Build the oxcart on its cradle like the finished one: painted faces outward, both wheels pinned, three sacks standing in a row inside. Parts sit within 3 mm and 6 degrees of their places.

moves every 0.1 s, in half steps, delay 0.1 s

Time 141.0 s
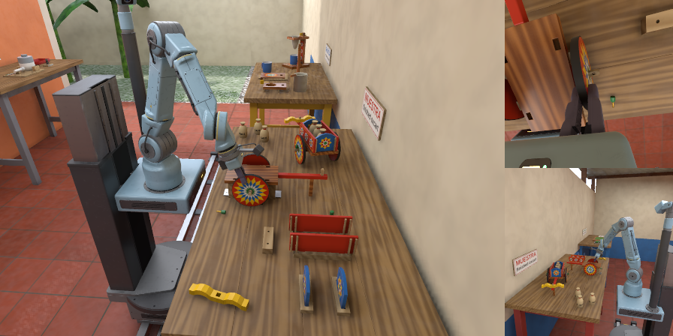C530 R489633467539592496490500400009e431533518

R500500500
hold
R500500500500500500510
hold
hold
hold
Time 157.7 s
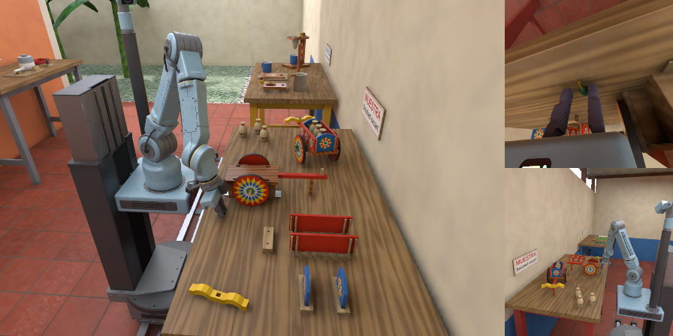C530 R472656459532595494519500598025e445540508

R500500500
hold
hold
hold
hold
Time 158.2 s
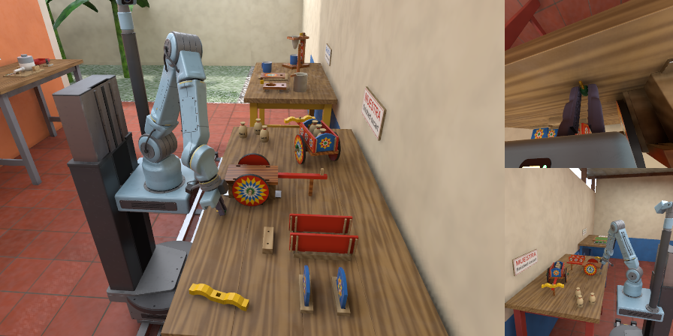C530 R472656459532595494519500598012e445540508

hold
hold
R500482500
R500464498502504502500
R498452494508522504500
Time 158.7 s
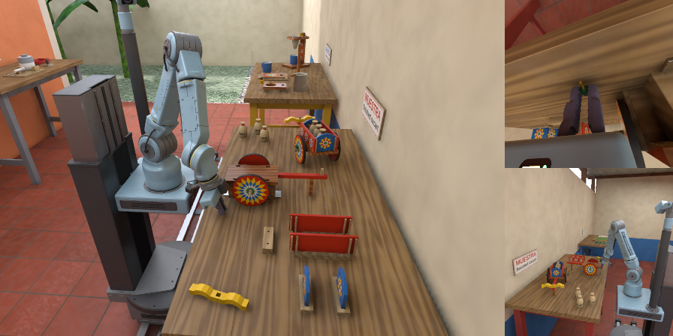C530 R472654459532595494519500598011e444540509

R497446488512538505500
R495448484516552509500
R495458480519564513500e526506533
R495470478519572513500e543514528
R493474476519578513500e553520522
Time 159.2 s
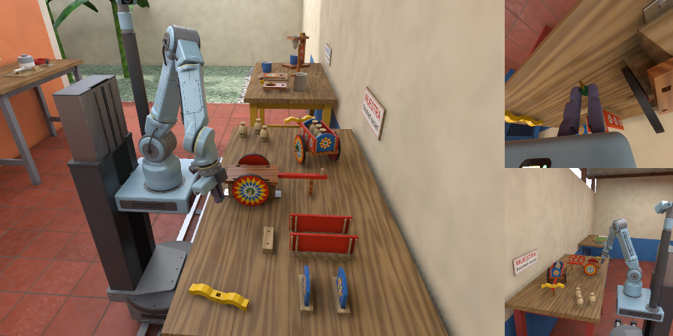C530 R471640455522597495561491579011e446538520

R493478476517580515500
R493484476513582515500
R493488476509582516500
R493492476507582516500e574548506
R495494476505582516500e578558502
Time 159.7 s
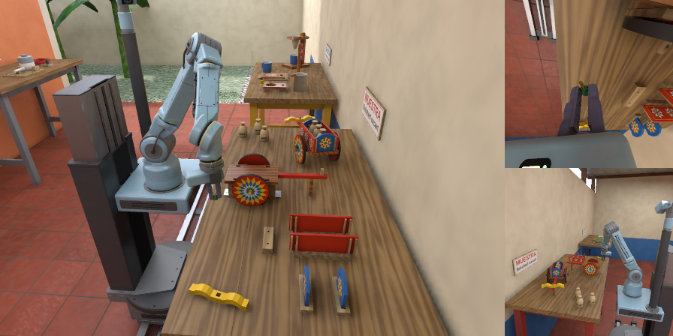C530 R468635449506600496598494520011e460545523

R493498476503580516500e574562496
R491500474499580516500
R491504474497582516500
R493508476493582516500
R493512476491582518500
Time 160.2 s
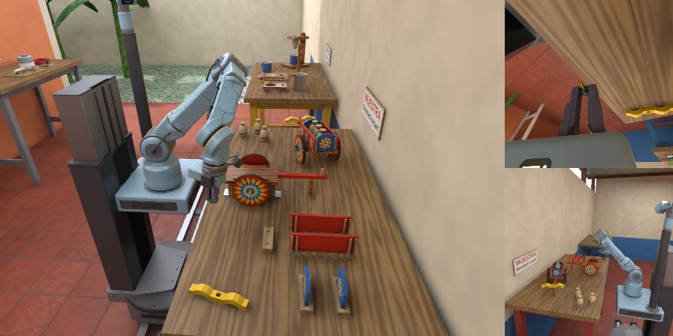C530 R466634443489599499583509445011e479562522

R493516476489580519500e561590477
R491524474485580519500
R493538476483576519500
R493552478481570517500
R495560484483556513500
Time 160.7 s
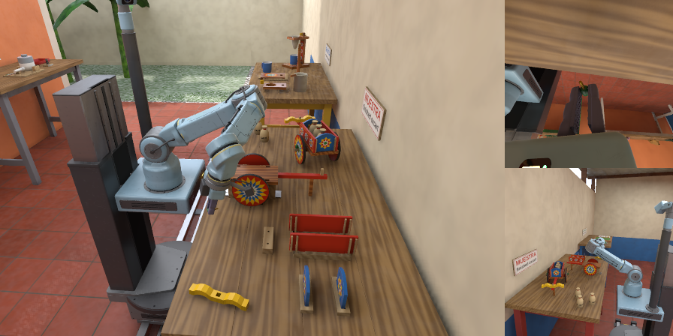C530 R464642436470595503512506401011e498593514

R496560490490532508500
R496550496496514504500
R500534500
R500520500
R500508500
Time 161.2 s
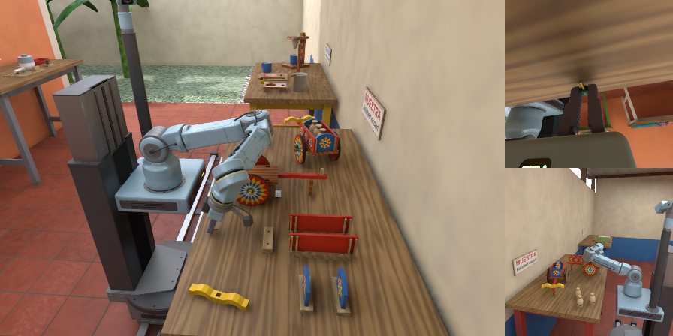C530 R463654434465594503490500401011e501604512

R500502500
hold
hold
R500500500500500500513
hold
hold
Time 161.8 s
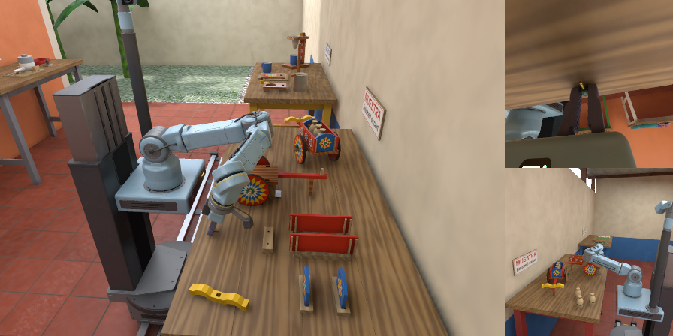C530 R463655434465594503490500401013e501605512

hold
hold
hold
R506486498e500498500
R510472498500500498500
R508468498500500492500
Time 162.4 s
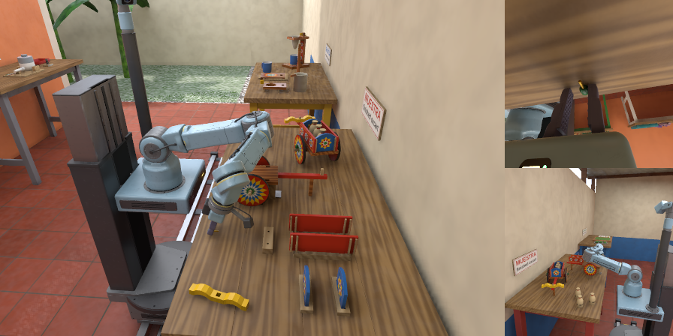C530 R464653433466594503490500401024e501604512

R504472498499500484500
R498480500496502468500
R492490500496502452496
R488496501495500438500e459422474
R488498499494498426500e444412461
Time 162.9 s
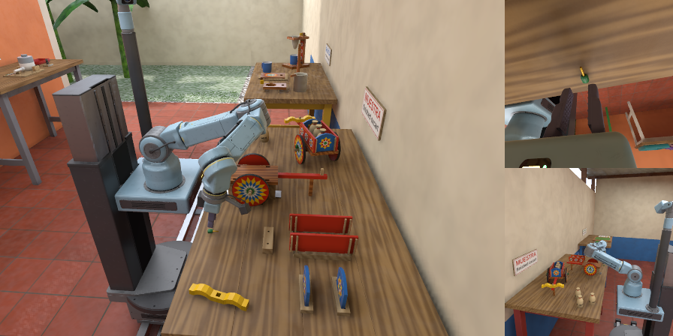C530 R464648433489599501489500401024e497592510

R486498501494498422500e429410445
R484498501494500422500e417414430
R486500501494500426500
R486500499495500430500e410450412
R486502499495500436500e410470408
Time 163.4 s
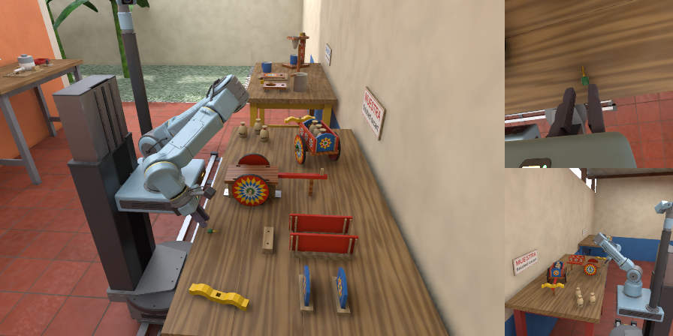C530 R460648433557582495490501400020e476570494

R486506501495500442500e408484408
R488508501496500454500
R490512500497498470500
R496512502499498482500
R496508500500500492500
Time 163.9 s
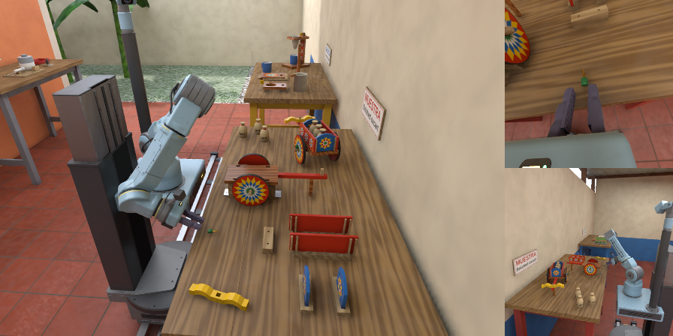C530 R457650433588546491490500400020e455566473

R500504500500500498500
R500502500
hold
hold
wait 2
R510506500500498500500
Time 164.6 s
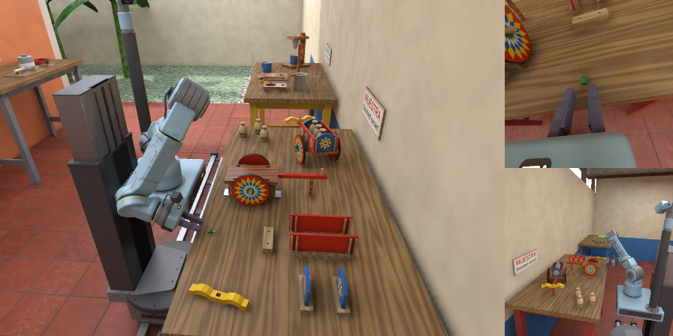C530 R457651433590543491490500400020e453567470

R520510499500496500500
R528514499500496500500
R528514499
R524512501
R516508503
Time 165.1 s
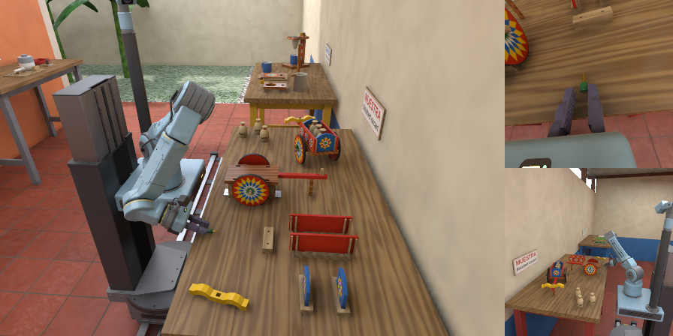C530 R462654433590543493493500400020e457569471

hold
hold
hold
R500498500500500500480
hold
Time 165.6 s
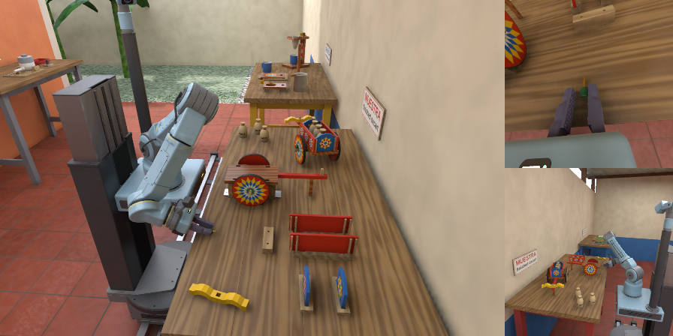C530 R464655433590543493493500400020e458570471

R500500500
hold
hold
hold
hold
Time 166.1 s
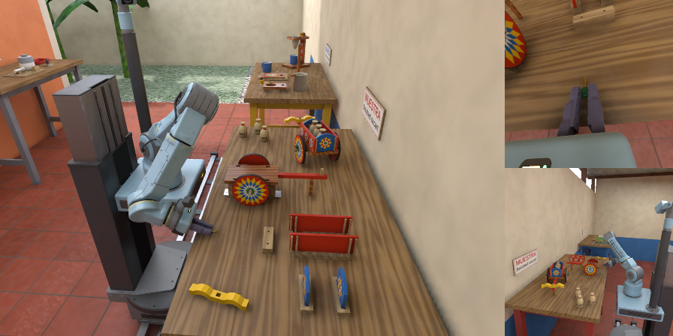C530 R464654434590543493493500400011e458570471

hold
R500486500
R502470502504500502500
R508454508518504509500
R519446515533506516500
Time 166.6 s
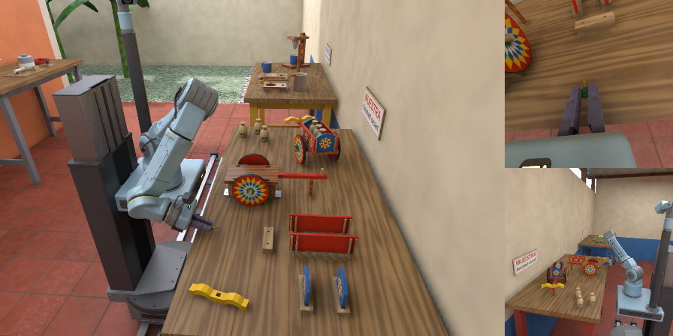C530 R465648434589546495491506401011e459566477

R527452523545510524500e548482578
R529462525556516531500
R533472528558520535500
R531476531558524539500
R532478533556526543500
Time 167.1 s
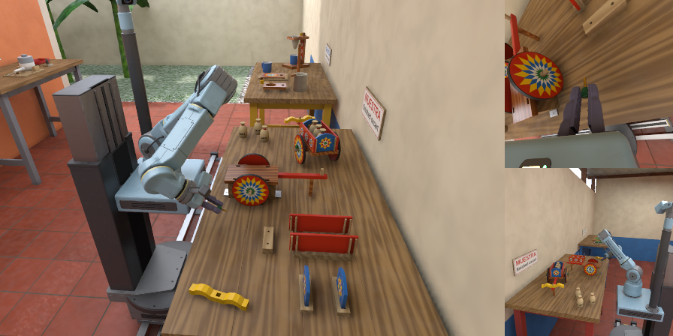C530 R472639440575566509472544415011e470564494

R532480533554530545500e553530556
R534484532550534548500e550536550
R534486532546534550500e544536544
R530486533540536550500
R530488533537538552500
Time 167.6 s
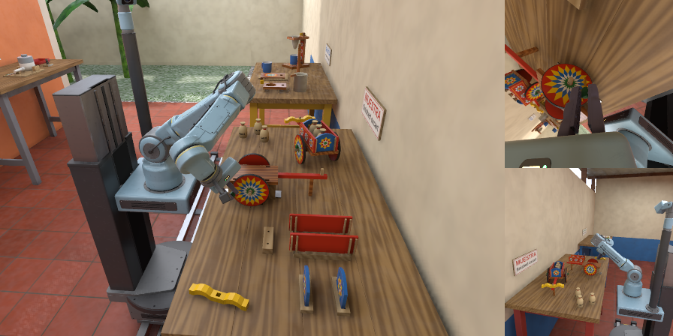C530 R482633450543585529424552461011e486573511

R532492535533540555500
R530494537529540557500
R528496539525536555500
R526498535518532549500
R517504529510524536500
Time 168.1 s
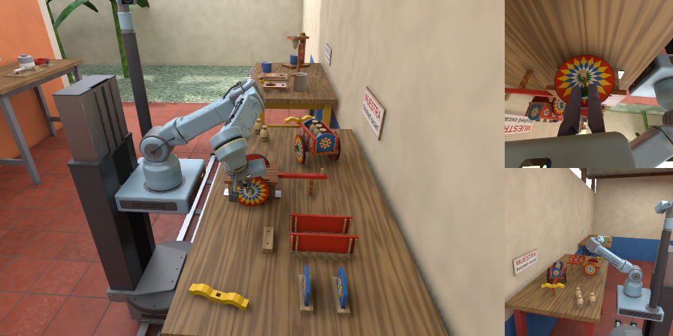C530 R489631459513590542401514499011e492580518

R511508523505514520500
R505506514502506510500e500500510
R502504506502502504500e496492504
Re496492500
hold
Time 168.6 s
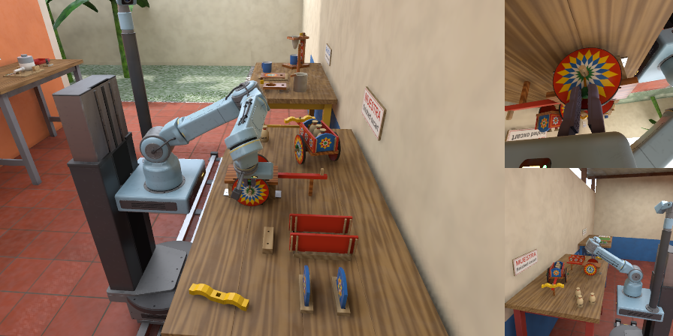C530 R492633463504589545400500509011e494582522

R500500500
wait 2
R500504498498502500500
R500508498498502498500
R502508500
R502506502
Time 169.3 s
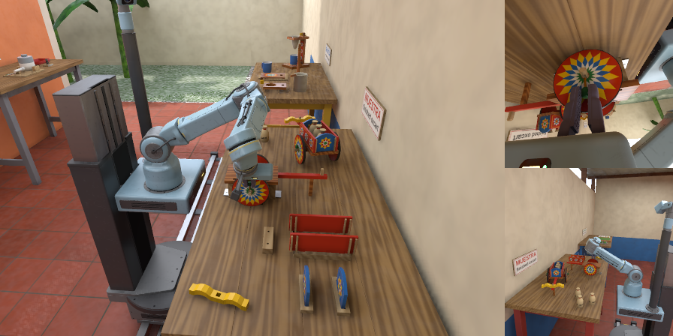C530 R492634463505590544400501510011e494583523

R500506502
R500506502
hold
R500500500
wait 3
R500506500
R500512500
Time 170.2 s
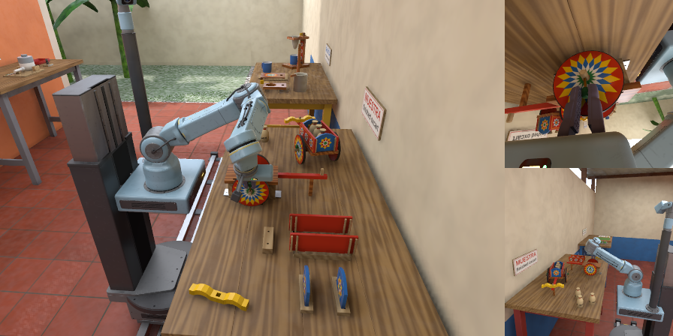C530 R492635463505590544400501510011e495584523

R500518500
R500522500
R500522500
R500524500
R500526500
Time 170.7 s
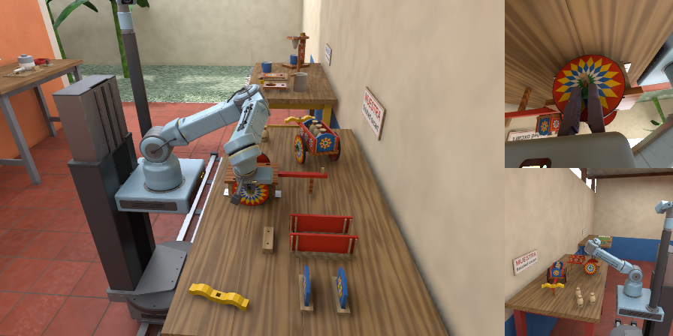C530 R492637463506589545401501510011e496586522

R502524500
R502520502
hold
R500508502
R500504502
